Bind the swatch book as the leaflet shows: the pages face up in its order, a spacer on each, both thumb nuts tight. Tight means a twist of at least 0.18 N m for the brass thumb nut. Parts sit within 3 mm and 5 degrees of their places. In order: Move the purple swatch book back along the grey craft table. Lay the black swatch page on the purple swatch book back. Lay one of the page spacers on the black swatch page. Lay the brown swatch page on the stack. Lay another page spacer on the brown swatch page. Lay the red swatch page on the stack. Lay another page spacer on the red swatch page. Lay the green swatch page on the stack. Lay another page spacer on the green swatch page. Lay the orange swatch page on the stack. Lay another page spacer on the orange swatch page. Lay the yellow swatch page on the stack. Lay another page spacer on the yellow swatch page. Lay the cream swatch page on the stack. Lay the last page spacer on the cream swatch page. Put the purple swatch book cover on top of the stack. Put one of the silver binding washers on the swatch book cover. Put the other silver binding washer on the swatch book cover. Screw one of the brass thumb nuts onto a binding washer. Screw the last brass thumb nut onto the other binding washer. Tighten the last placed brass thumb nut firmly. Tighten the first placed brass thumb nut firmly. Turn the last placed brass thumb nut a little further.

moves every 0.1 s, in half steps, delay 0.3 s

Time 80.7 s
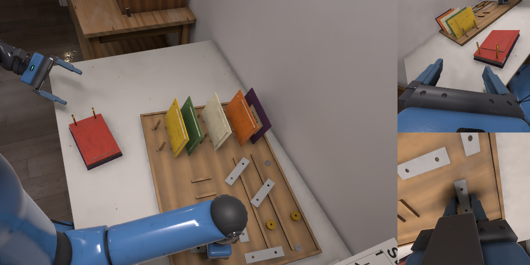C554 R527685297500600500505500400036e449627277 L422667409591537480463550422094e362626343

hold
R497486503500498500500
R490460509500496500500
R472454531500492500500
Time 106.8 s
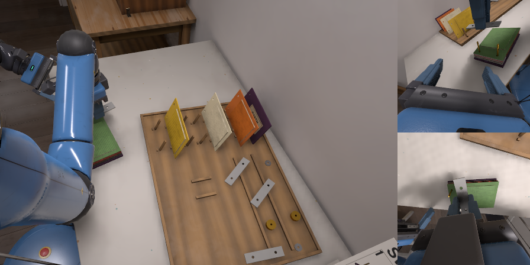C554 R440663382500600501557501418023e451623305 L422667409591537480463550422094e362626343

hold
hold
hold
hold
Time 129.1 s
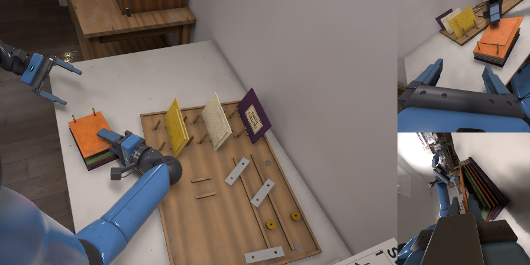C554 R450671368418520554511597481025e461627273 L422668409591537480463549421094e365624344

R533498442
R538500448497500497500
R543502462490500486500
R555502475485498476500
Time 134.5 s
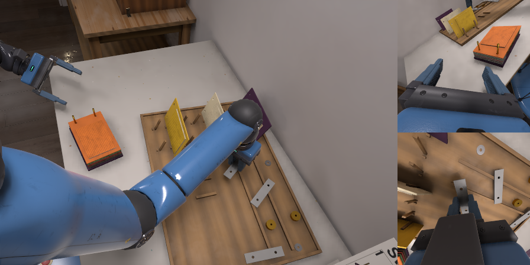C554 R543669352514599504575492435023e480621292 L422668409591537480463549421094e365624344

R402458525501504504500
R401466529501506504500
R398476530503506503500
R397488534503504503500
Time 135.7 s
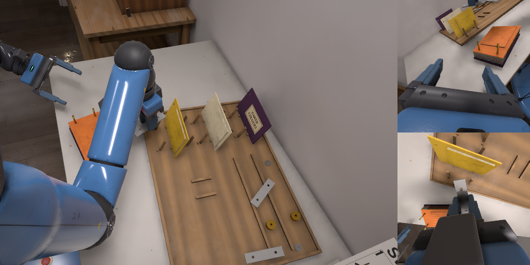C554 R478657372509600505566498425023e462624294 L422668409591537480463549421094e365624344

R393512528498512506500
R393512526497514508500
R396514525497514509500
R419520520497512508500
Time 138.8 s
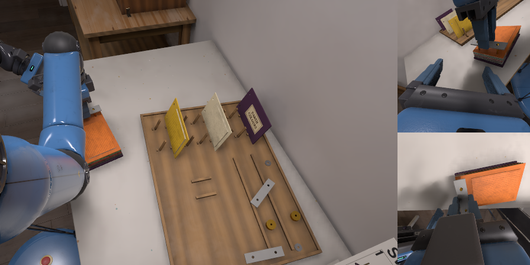C554 R433670387500600499552499414023e450617310 L422668409591537480463549421094e365624344

R500522500
R500514500
hold
hold
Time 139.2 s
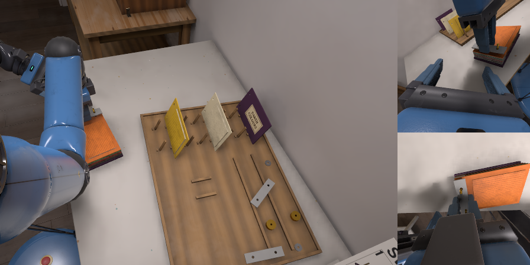C554 R433675387500600499552499414023e450617309 L422668409591537480463549421094e365624344

hold
R500498500501500498515
R500498500501500498509
R500500500500500500500
hold
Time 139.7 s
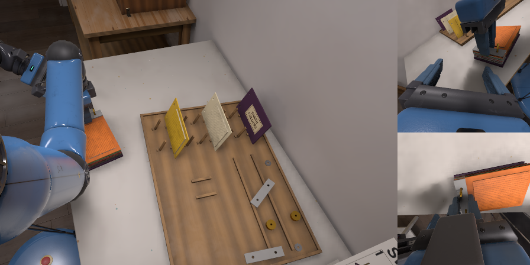C554 R433676387500600499552499414023e450617309 L422668409591537480463549421094e365624344

hold
hold
R500482500
R500450500
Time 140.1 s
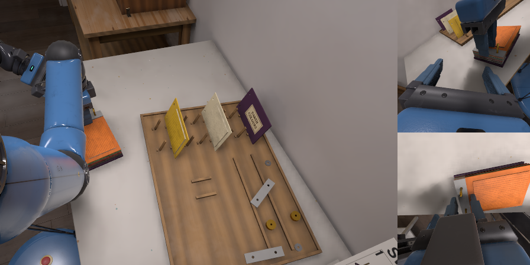C554 R433676387501600499552499414032e450617309 L422668409591537480463549421094e365624344

R506442500503496503500
R520462503511486510500
R538484505516478516500
R553492506519476517500
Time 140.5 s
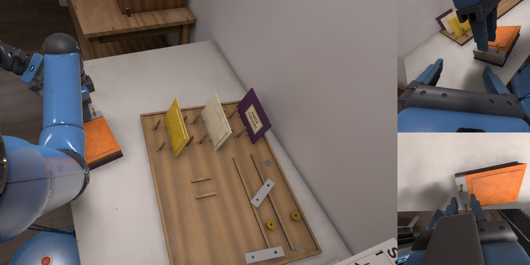C554 R434668387500600500553500415032e451618309 L422668409591537480463549421094e365624344

R564492504521478518500
R575490499522478516500
R578490496525478513500
R579490494528480510500
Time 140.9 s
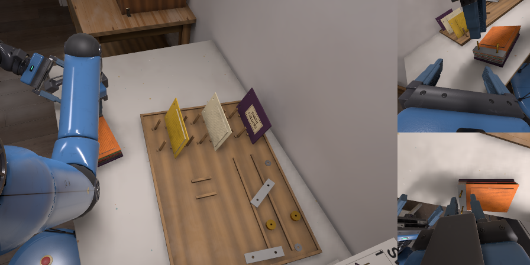C554 R445665388485598513565520427032e457621302 L422668409591537480463549421094e365624344

R577490491529482508500
R574490488530484506500
R569490486532484505500
R565490485534486501500
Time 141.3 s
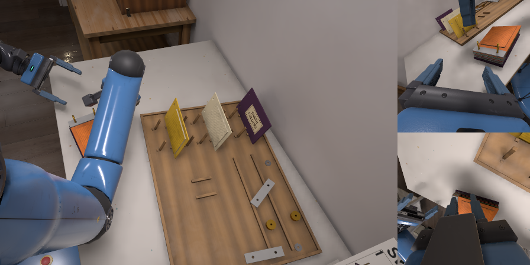C554 R463663387473592530573540444032e463624292 L422668409591537480463549421094e365624344

R561488483535488497500
R555488481533490497500
R550486479534490495500
R547484476534492493500
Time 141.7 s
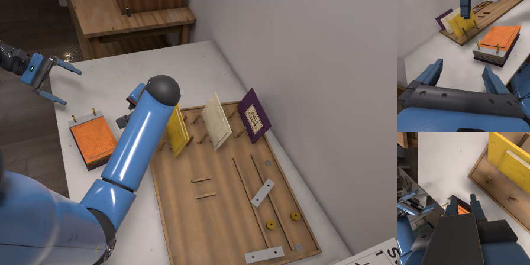C554 R477660384467581549577553464032e464626283 L422668409591537480463549421094e365624344

R545482474533492490500
R544480471534492489500
R547478470534492487500
R551476469533492486500
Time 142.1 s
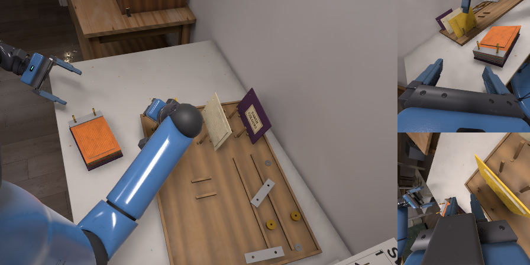C554 R487657379467569564581556482032e463626276 L422668409591537480463549421094e365624344

R558480467531490485500
R569490467529486485500
R569496471527484484500
R564496476527482484500
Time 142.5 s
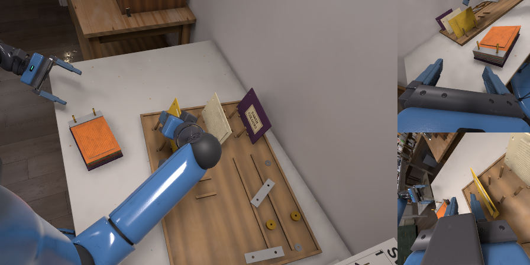C554 R500652371468552579588548504032e460627271 L422668409591537480463549421094e365624344

R541506487520486486500
R508524501509494493500
R489528507
R490514505
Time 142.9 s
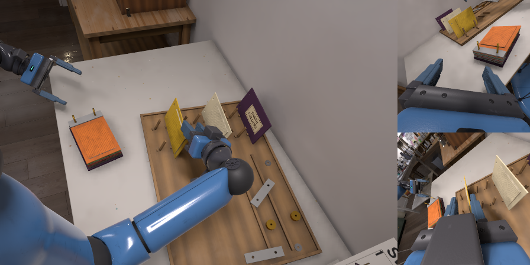C554 R513652366463540584591535523032e466626275 L422668409591537480463549421094e365624344

hold
hold
hold
R491520507500500500492
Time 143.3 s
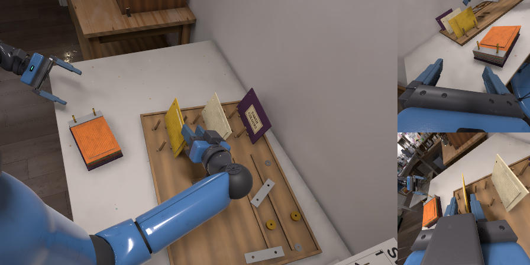C554 R511655367463540584591534524032e466626275 L422668409591537480463549421094e365624344

R480538514
R474544519
R476544519
R479540516
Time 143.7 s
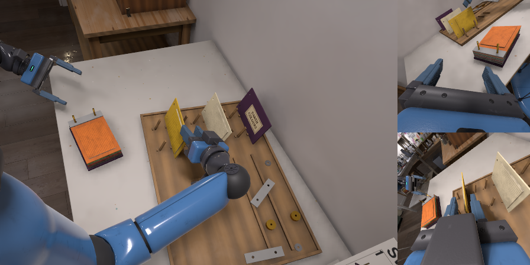C554 R510660369463540584591534523027e466626275 L422668409591537480463549421094e365624344

R483530513
R492516506
R497506501
R500500500
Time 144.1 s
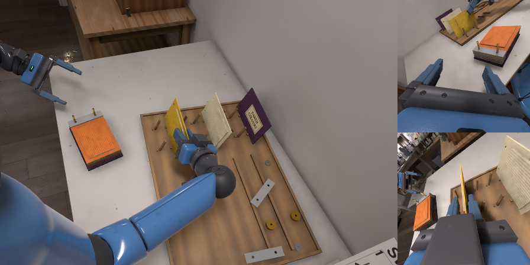C554 R505668373463540584591535524024e465626275 L422668409591537480463549421094e365624344

hold
hold
hold
R501500498500500500476
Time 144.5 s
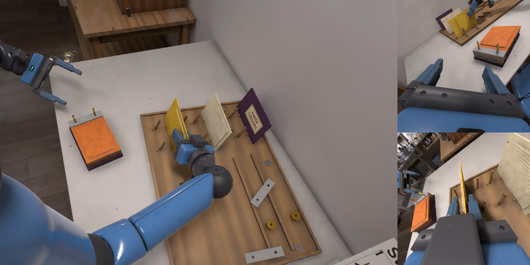C554 R505669373463540584591534523024e465626275 L422668409591537480463549421094e365624344

hold
hold
hold
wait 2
R506482502
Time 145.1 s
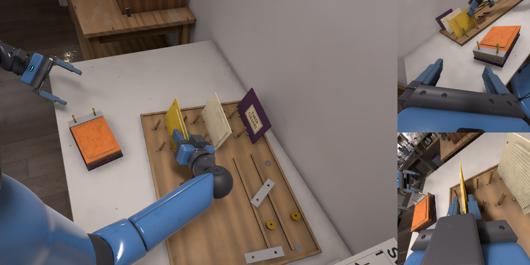C554 R505669373463540584591534523011e465626275 L422668409591537480463549421094e365624344

R517452506
R525428507
R529416508
R521426505498500506500
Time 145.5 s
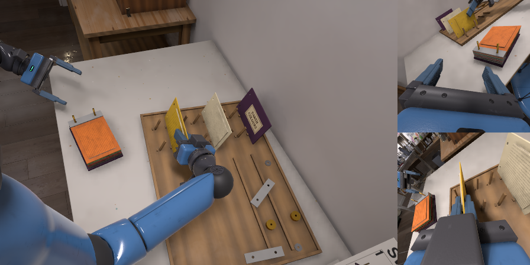C554 R505667373463540584591535523011e465626275 L422668409591537480463549421094e365624344

R506454502495496513500
R484484498495494521500
R459506496491494531500
R443516493488494534500
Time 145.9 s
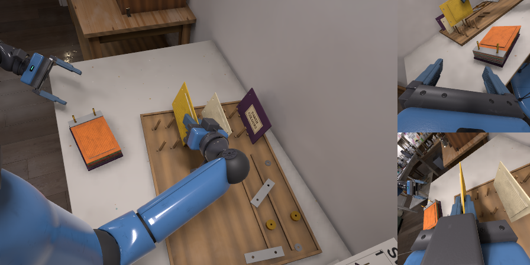C554 R510651374463540584590536523011e468626277 L422668409591537480463549421094e365624344

R438518491488492534500
R431516491488492534500
R431516491486492533500
R430514488486490533500
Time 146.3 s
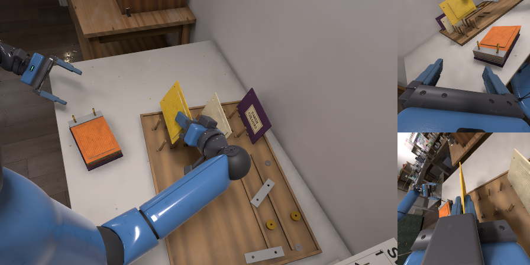C554 R501651373449536578578559523011e468626278 L422668409591537480463549421094e365624344

R430512488488492534500
R430510488488492534500
R431508486486490533500
R429508485486490533500
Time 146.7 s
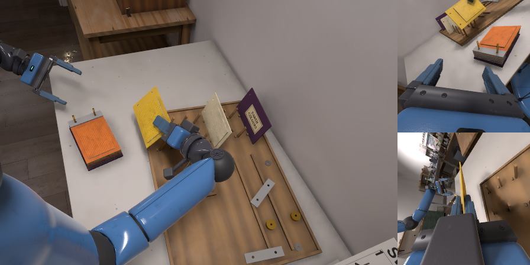C554 R488654371437530572561577521011e466626276 L422668409591537480463549421094e365624344

R429510485486492533500
R431510486485492531500
R433510485485492531500
R440510485484492533500
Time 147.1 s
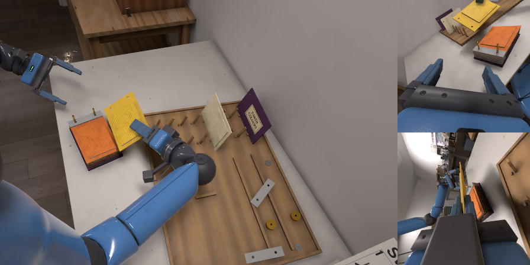C554 R470657368425518564534593514011e461627273 L422668409591537480463549421094e365624344

R449512488485492531500
R465520492488494523500
R482526496491498514500
R496520499
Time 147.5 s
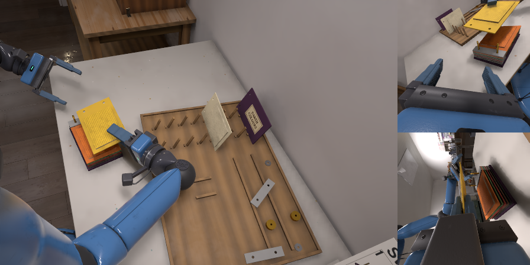C554 R455660365419506558510599504011e460627271 L422668409591537480463549421094e365624344

R500510500499500502500
hold
hold
hold
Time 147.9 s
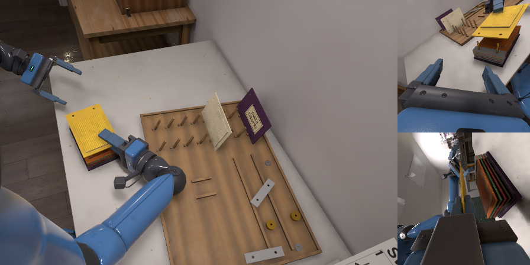C554 R452664364417501556501600499011e461627273 L422668409591537480463549421094e365624344

hold
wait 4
R496504505
R494508511
R494510511498500499500
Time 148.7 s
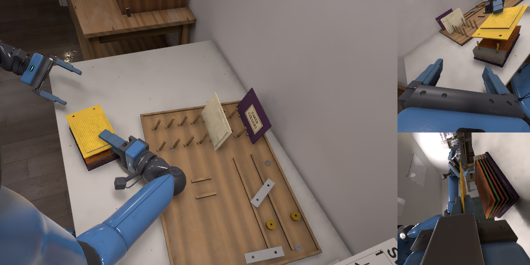C554 R452664364417501556500600499011e461627273 L422668409591537480463549421094e365624344

R497508509
R497506508
R498506506
R497506503
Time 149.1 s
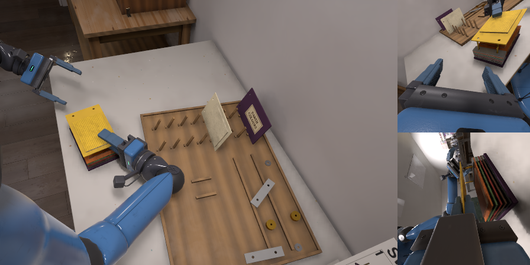C554 R451666367417502556501600498011e462627275 L422668409591537480463549421094e365624344

R497506503498500499500
R499506502492500497500
R502502501491500495500
R501502498493500495500
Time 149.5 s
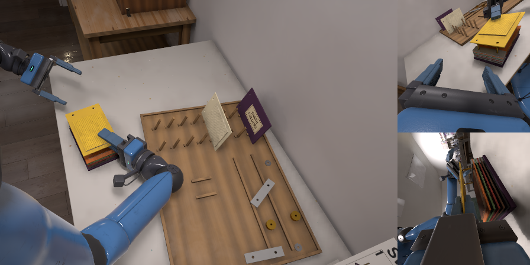C554 R450668368417502556500600498011e462627276 L422668409591537480463549421094e365624344

hold
R500500500498500499500
hold
hold
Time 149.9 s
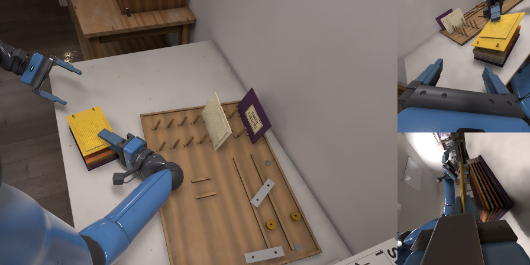C554 R450668368417507556503600493011e462627275 L422668409591537480463549421094e365624344

R499502502491500495500
R499504502484500490500
R499502502484500490500
R499502502487502493500
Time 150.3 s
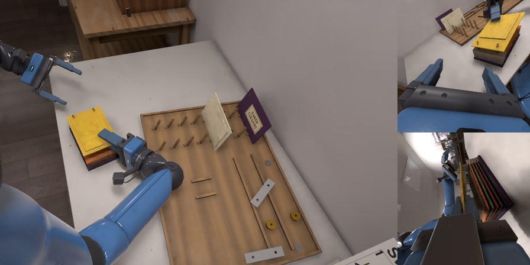C554 R450669368417510555505599489011e461627274 L422668409591537480463549421094e365624344

hold
hold
R500502500499500497515
R500500500499500497513
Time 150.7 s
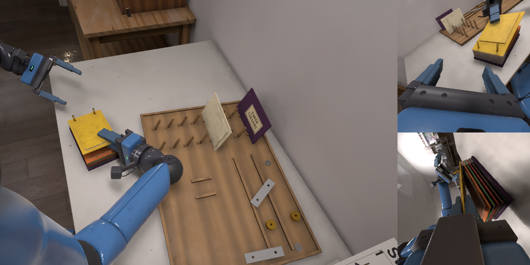C554 R450669368418519554510598481011e461627273 L422668409591537480463549421094e365624344

hold
hold
hold
R500500500
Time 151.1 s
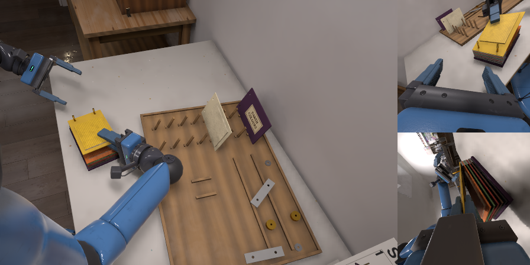C554 R450669368418519554511598481011e460627273 L422668409591537480463549421094e365624344

R501500496
R512500477
R526500456
R534500444
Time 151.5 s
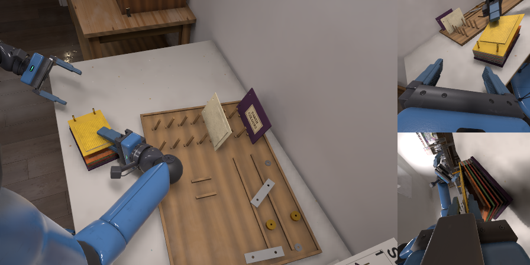C554 R450669368418520554511597480024e460627273 L422668409591537480463549421094e365624344

R538500441
R550502448495496490500
R568506458488494479500
R587508469486492474500
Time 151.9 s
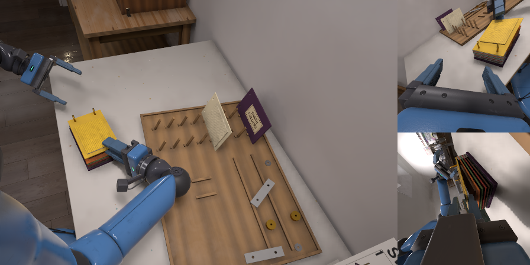C554 R457669357419520554511597480024e457627268 L422668409591537480463549421094e365624344

R601506478484492473500
R609502485483494471500
R610500488481496470500
R610502488481496470500
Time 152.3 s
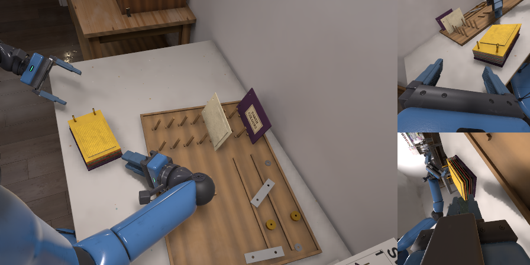C554 R475671349421539548529592472024e462627273 L422668409591537480463549421094e365624344

R609504485481498470500
R609504485480500467500
R609504485480500467500
R607502485479500469500
